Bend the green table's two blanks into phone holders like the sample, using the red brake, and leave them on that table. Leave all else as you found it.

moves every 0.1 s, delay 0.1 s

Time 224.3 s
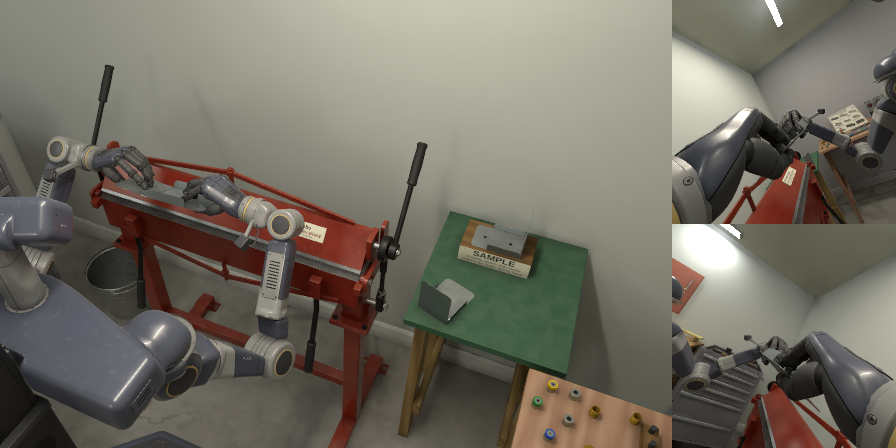C544 R423722502421556526452418531002t514541622i522560628m503556628r488547621l473549609e470779440 L393723516570559461442580515002t519461621i520442627m503445627r488453621l472451609e315772502

R490512502491495477500 L510516492512504526500
R488513502491495477500t505529488i497473489m502486493r501497499 L511516492512504527500t502475490i500524490m503514494r501503499
R487514502491495476500 L511517492512505527500
R486514503491495476500 L512517491512505527500
R485513503491496477500 L513517490512504526500e504461519
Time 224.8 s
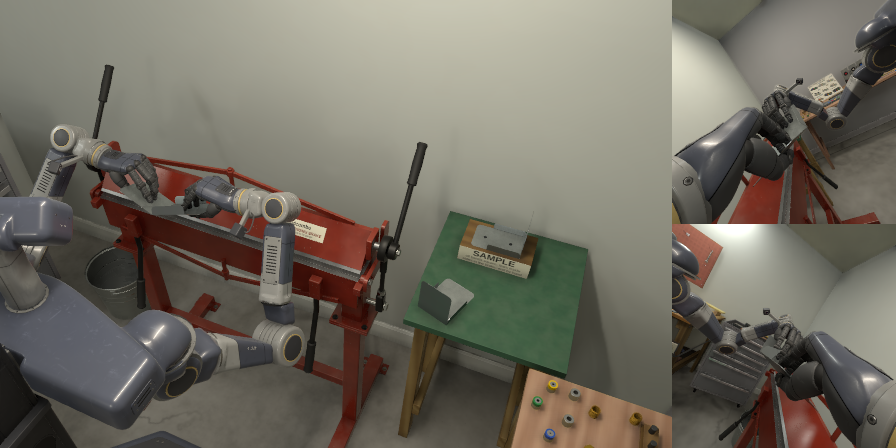C544 R422729503437576517432436536001t516541622i520559628m502555627r488547621l473549609e475770444 L395731515548582468422557527002t518461621i523442627m505445628r488454621l472451609e314762508

R485513503491497478500 L513517490511504526500
R484513504491497479500 L513516491511504525500
R485512504492497482500 L513514492510503522500
R487510503493497484500 L512511492509503519500
R488507501494498487500 L510508492507502516500
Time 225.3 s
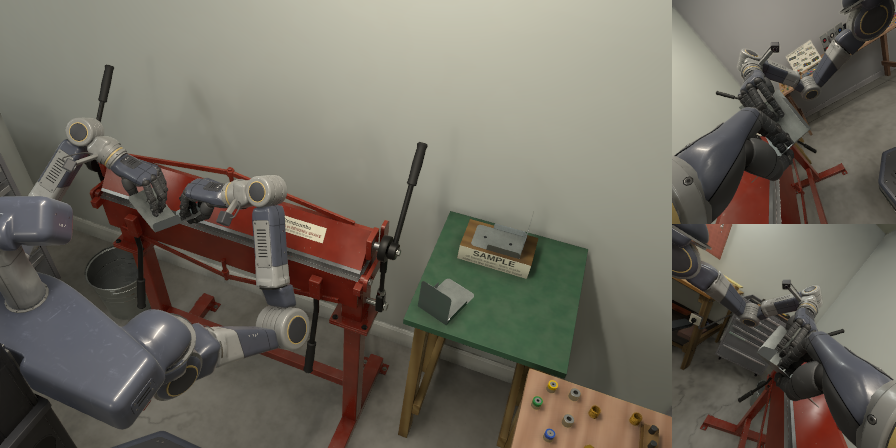C544 R420735504454589508420455539000t517541622i520557627m502554627r488548622l473549609e477763448 L397739515524594477412531535001t517461621i523444627m505445628r488453621l472451609e315753512

R489504501495498489500 L509505493506501513500
hold
R491502500
hold
hold
R492502500497499492500 L506501494504501508500
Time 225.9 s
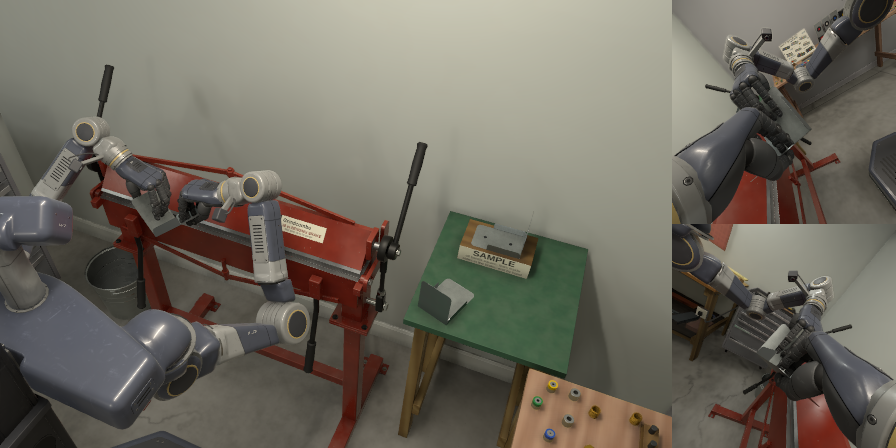C544 R419736504458590506418459540000t517541622i520556627m502554627r488548622l473549609e477762449 L397740514519596478410526535001t517462621i523445627m505445628r488453622l472451609e316751513

R491502500496499492500 L507502494504501509500
R491503501496499491500 L507503494505502510500
R491504501496498491500 L507503494505502511500
Re501484509 L507502494505501510500
R491501500496499492500 L507501494
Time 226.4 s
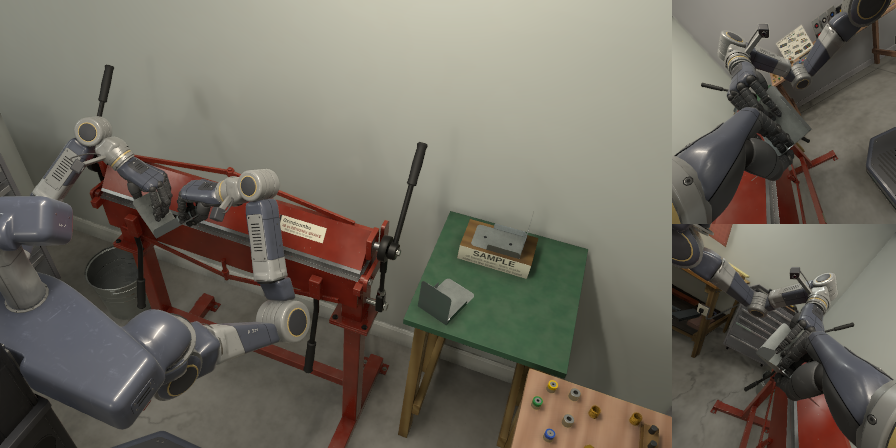C544 R419737505460592505416462540000t517541622i520556627m502554627r488548622l473549609e477760449 L398741514516597480410522537001t517462621i523445627m505446628r488452622l472451609e317750513

L506500494504501508500
R492501500 L506500494
hold
hold
R492501500498499495500t501515495i500488496m501494497r500498499 L506500495503500507500
R493501500499500497500t499500500i500499500m500499500r500499500 L505500495503500505500
